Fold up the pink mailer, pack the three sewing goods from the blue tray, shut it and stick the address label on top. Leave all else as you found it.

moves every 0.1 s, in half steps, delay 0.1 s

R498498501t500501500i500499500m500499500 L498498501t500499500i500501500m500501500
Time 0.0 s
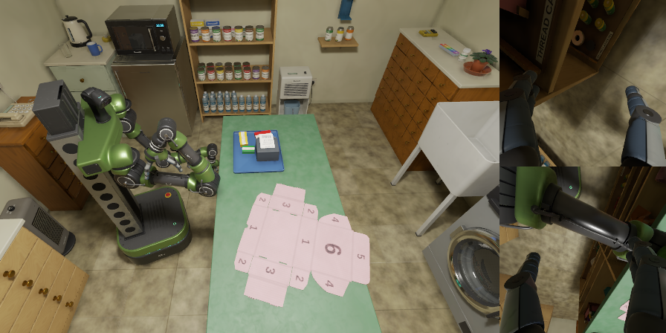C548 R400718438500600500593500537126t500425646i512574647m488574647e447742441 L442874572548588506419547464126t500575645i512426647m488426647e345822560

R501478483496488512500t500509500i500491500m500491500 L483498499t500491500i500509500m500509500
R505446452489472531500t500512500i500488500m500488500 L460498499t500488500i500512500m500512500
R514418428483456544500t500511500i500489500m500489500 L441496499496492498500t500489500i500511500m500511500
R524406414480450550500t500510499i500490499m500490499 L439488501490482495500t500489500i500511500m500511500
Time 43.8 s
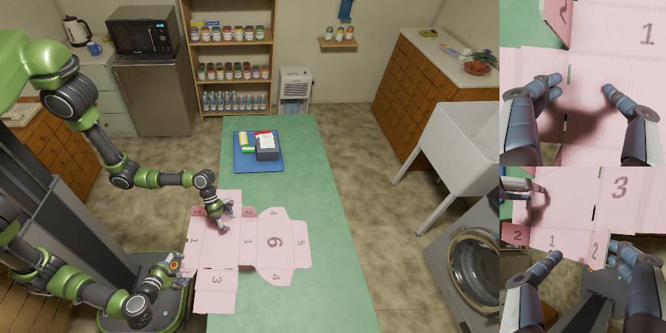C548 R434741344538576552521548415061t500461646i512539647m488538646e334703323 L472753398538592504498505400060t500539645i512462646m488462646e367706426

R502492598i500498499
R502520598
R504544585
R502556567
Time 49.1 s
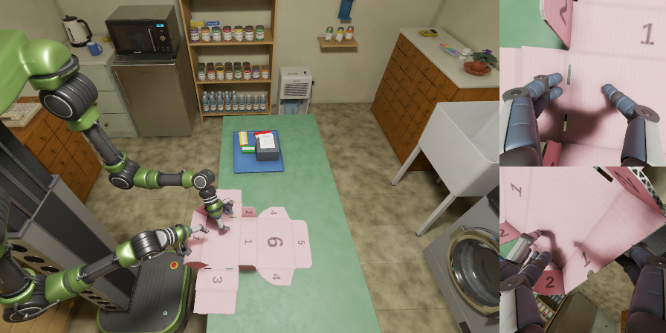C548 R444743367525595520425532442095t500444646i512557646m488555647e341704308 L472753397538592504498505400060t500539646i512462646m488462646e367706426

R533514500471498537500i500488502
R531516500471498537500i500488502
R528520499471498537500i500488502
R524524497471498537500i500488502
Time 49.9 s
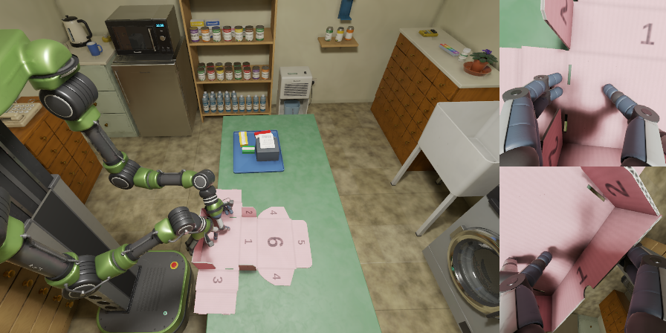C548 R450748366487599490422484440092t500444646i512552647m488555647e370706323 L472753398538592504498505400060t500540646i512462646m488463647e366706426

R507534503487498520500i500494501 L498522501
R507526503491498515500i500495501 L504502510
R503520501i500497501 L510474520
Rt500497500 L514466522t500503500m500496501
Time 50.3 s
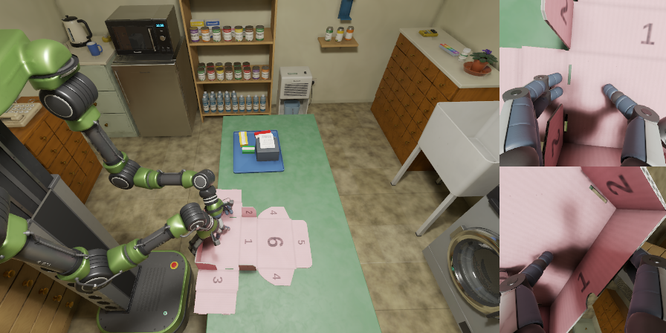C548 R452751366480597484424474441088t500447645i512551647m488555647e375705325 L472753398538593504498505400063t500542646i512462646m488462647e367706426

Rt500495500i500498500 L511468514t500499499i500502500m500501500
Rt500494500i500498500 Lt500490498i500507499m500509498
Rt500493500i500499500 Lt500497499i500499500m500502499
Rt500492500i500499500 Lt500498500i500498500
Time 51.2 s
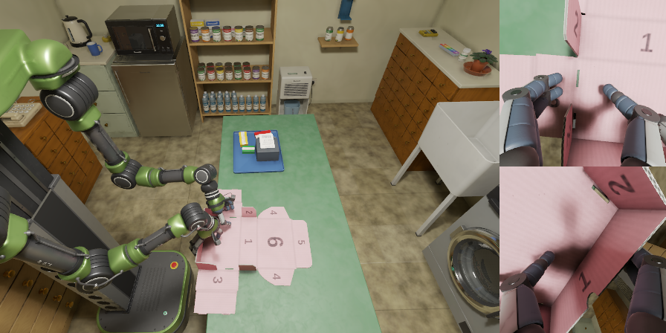C548 R452751367480597484424475441089t500448646i512553647m488555647e374705325 L474749401538593505498506400060t500539646i512462646m488462647e368706426

Rt500487499
hold
Rt500486498i500499500
Rt500487498
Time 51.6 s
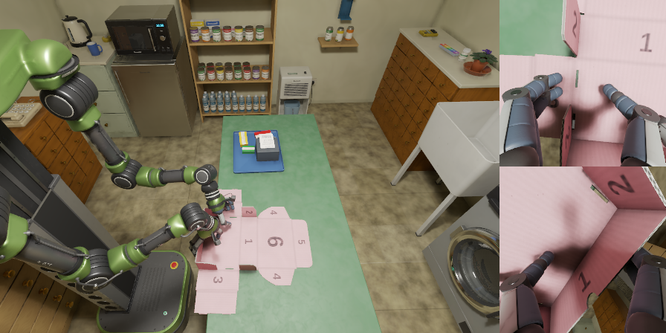C548 R452751366481597484423475441092t500446646i512555647m488555647e374705325 L474749400538593505498506400060t500539646i512462646m488462647e369706426

Rt500487498
R496520498495498510500t500486498 L507498503499500506500t500495500i500505500m500505500
R496520498494498513500 L521490508496500517500
R499518498495498515500i500500499 L537482514495498529500t500495500m500505500
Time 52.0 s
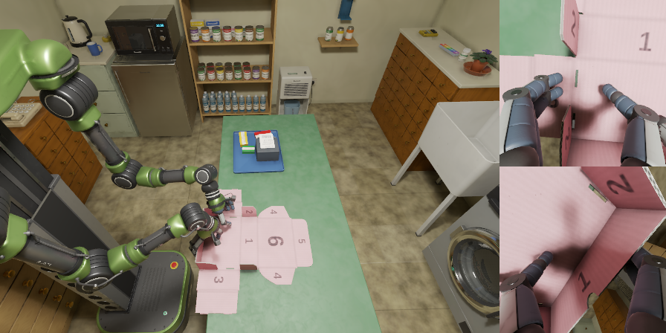C548 R452751366480597484423474441092t500445646i512554647m488555647e375705325 L475748401535594504498505400054t500536646i512465646m488465647e371705425

R499518498496498517500 L547478518494498539500t500495500i500505500m500505500
R499518498495498518500t500486497 L551480517494498544500t500495500i500505500m500505500
R499518498496498519500 L551484513495498545500t500495500m500505500
R496518498496498519500 L550486509497498544500t500495500i500505500m500505500
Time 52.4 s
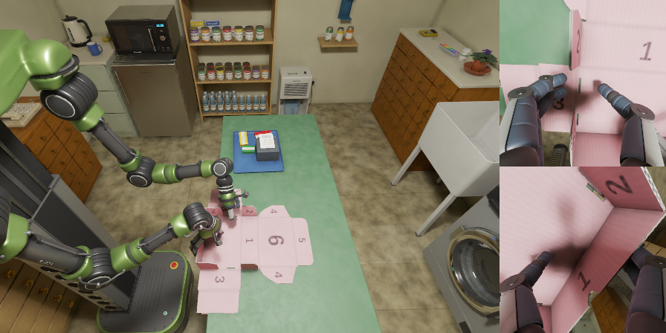C548 R453750366476596484425471441094t500444645i512556646m488555647e377704326 L482745403512599501498501400043t500530646i512470646m488470647e391700425

R496518498496498519500t500487498 L550488504499498543500t500495500i500505500m500505500
R496518498496498519500i500498501 L548492501499500543500t500495500m500505500
R497518499496496519500 L548494501502500544500t500495500i500504500m500505500
R496518498495496518500 L543494501501500539500t500495500i500504500m500505500
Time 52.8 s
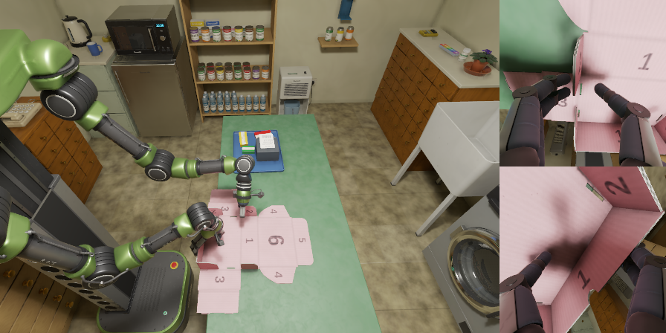C548 R453750366471594485426468441095t500443645i512556646m488555647e380703327 L490744404486599500499500400032t500525646i512475646m488476647e412689425

L529494501500500526500t500495500i500504500m500505500
Rt500488498 Lt500495500i500504500m500505500
Lt500495500i500504500m500505500
L498500501500500500500t500495500i500504500m500505500
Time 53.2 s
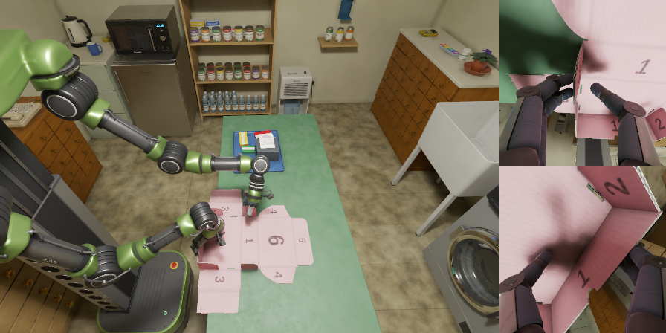C548 R453749366469594484427466441094t500444645i512556646m488555647e381703327 L494743404474597500499499400021t500519646i512479646m488481647e422681425

Ri500497501 Lt500495500i500504500m500505500
R493520500496498512500t500488499 L500502500t500495500i500504500m500506500
Lt500495500i500504500m500506500
Ri500497500 Lt500495500i500504500m500506500
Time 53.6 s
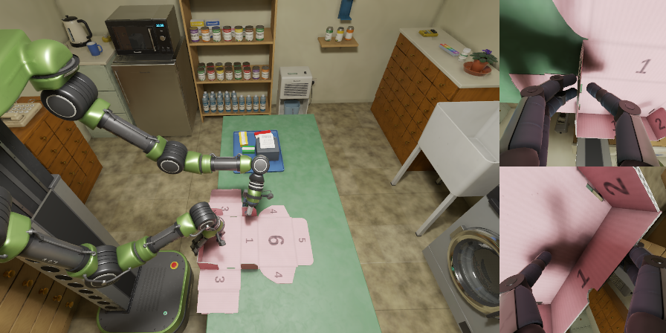C548 R453749366469594484427466441094t500444646i512555647m488555647e381703327 L493743404474597500499500400010t500513646i512484646m488487647e422681425

Lt500495500i500504500m500506500
R492522498 Lt500495500i500504501m500506500
Rt500488498 Lt500495500i500504501m500506500
Lt500499500i500505500m500501499
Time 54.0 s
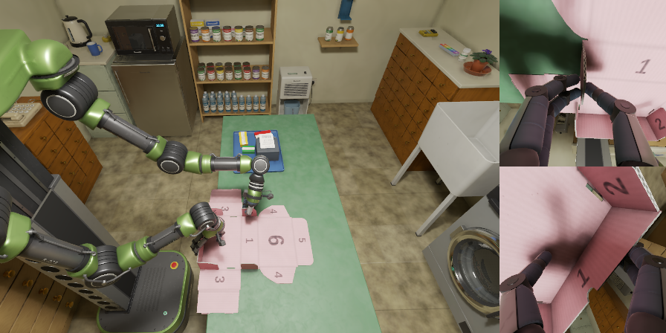C548 R453749366469594485427466441094t500444646i512555647m488555647e381703327 L493743404474597500499500400001t500508646i512489647m488492648e422681425

Lt500500499i500506499
L497502499500500496500i500506499
L488500500500500481500t500490496i500506498m500509497
L479496501500500467500t500479490i500512494m500517493
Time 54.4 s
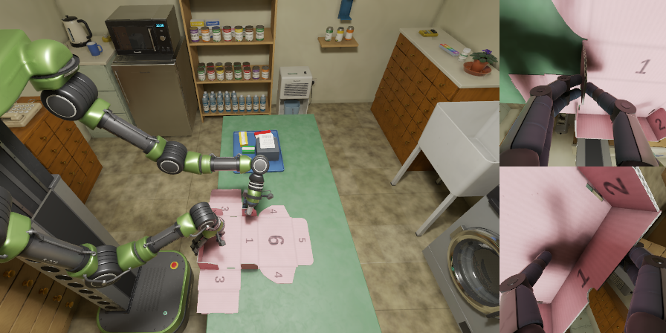C548 R453749366469594485427466441094t500444646i512555647m488555647e381703327 L493743404480598500499500400000t500508646i512492647m488493647e420683425

Ri500498500 L469496500499500458500t500471483i500520489m500523489
Rt500488498 L465496501499500453500t500471482i500521488m500524487
L465498501499500453500
Ri500499500 L465502501498500452500i500521488
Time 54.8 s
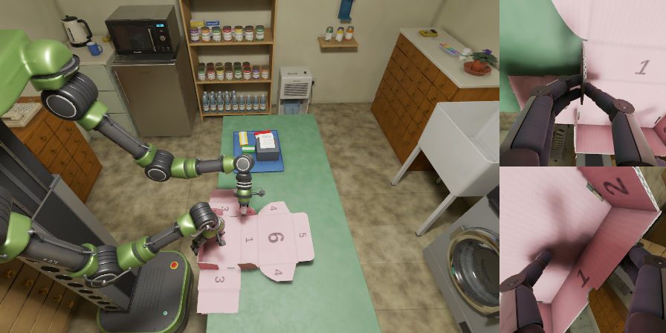C548 R453749366469594485427466441094t500444646i512555646m488555647e381703327 L489742404504600500499500400000t500506645i512492646m488493647e402696425

L465504501498500452500
L465508501498500452500t500473483
L465510501499500453500
Rt500489497 L465514501499500453500
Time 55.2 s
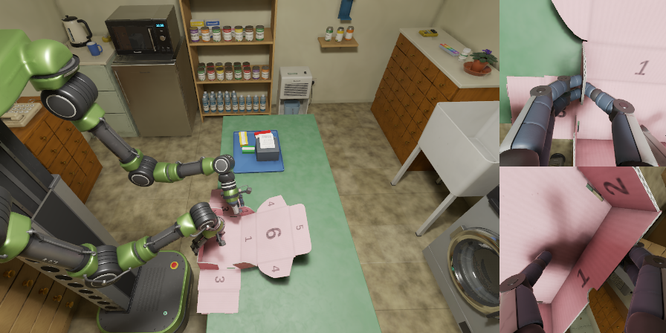C548 R453749366469594485427466441094t500444646i512555646m488555647e381703327 L485742404532595499499500400000t500506645i512492646m488493647e382703426

L465516501499500453500
L462522500498500452500
L461528501498500452500
Rt500489499 L458536501499500453500
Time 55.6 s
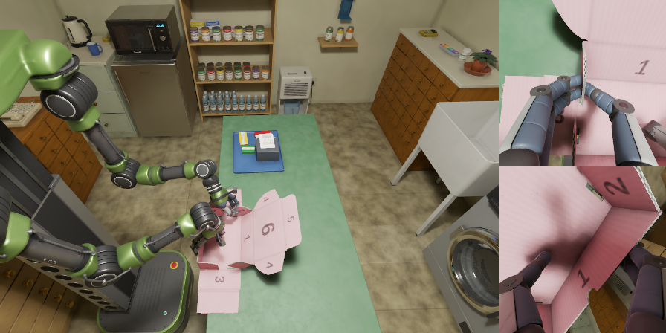C548 R453750366469594484427466441095t500443644i512555646m488555647e381703328 L480744404557582499498500400000t500506645i512492646m488493647e363706427

Rt500490499i500498501 L456548502498500456500
L459556502498500463500
L471556502500500477500
Rt500491500 L482550502500500488500
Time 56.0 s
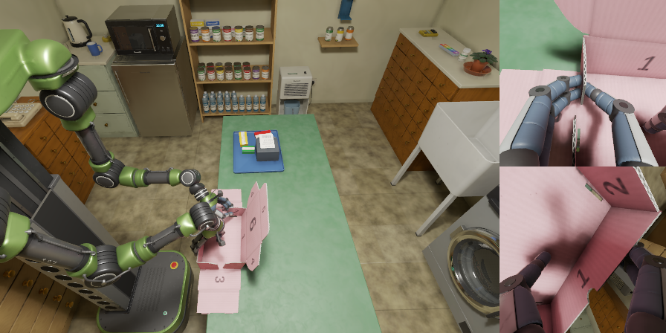C548 R453749366469594484427466441096t500442645i512555647m488555647e381703328 L474749404575566499499500400000t500506645i512492645m488492647e347706427

L494544501
R493508500 L498540501500500500500
R486470500t500492499 Li500520492m500526486
R481440500i500499500
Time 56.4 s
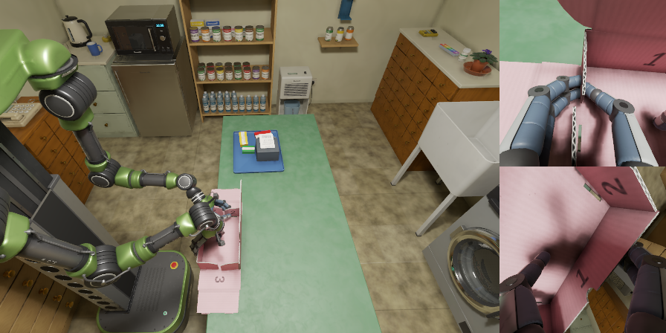C548 R452748366468593484427464441100t500437645i512554647m488555647e381703328 L472752404577563499499500400000t500506645i512492644m488492647e345706428

R489440502t500507501i500498500m500496500
R494466501t500518502i500492500m500491501
Rt500507501i500502500m500501500
hold
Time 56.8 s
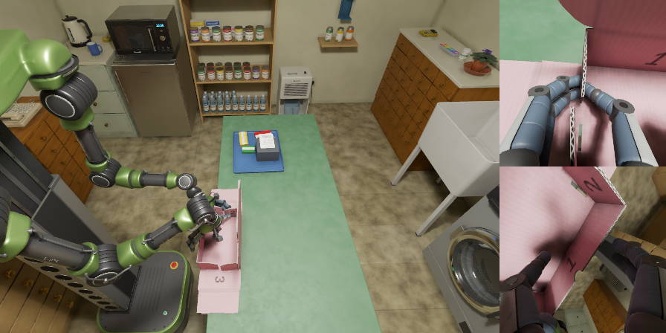C548 R450741366465592482429462441085t500447646i512550647m488550647e382703328 L472752404576565499499500400000t500506644i512492645m488492648e345706428

Rt500496499
Ri500502499
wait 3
R503504498
hold
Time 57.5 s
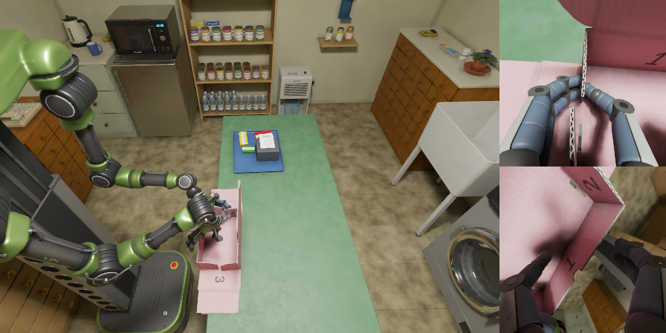C548 R450741366465592482429461441094t500444645i512555646m488555647e382703328 L472752404576565499499500400000t500505644i512492645m488492648e345706428

hold
R503502501
hold
R503500501t500502500i500498500m500498500
R503474501t500510500i500489500m500490500
R502438499t500512500i500487500m500488500
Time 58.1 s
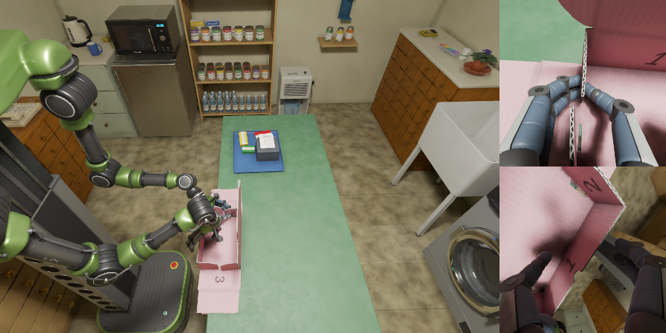C548 R450741366465592482429461441092t500444645i512554646m488554647e383702329 L472752404576565499499500400000t500505644i512492645m488492648e345706428

R502422492504498495500t500512500i500487500m500488500
R504434481508494490500t500502500i500499500m500499500
R505456466514488484500t500510500i500492500m500492500
R506474454519484478500t500505500i500495500m500495500
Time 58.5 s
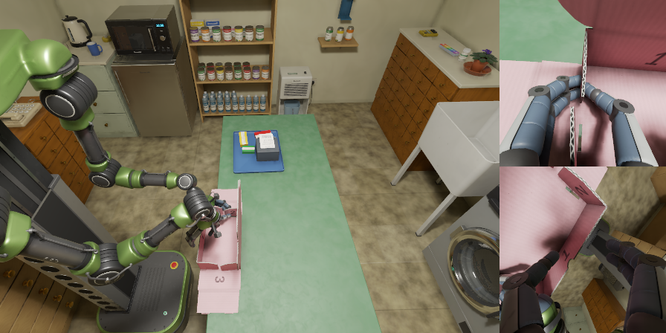C548 R450729364469594484429466438071t500455645i512542646m488544647e382703327 L472752404576565499499500400000t500506644i512492645m488492648e345706428

R507482444523482473500i500495500m500495500
R507486439526480470500t500506500i500496500m500496500
R506486437526480470500t500516497i500488498m500488498
R506488437528480469500t500501500i500499500m500499500
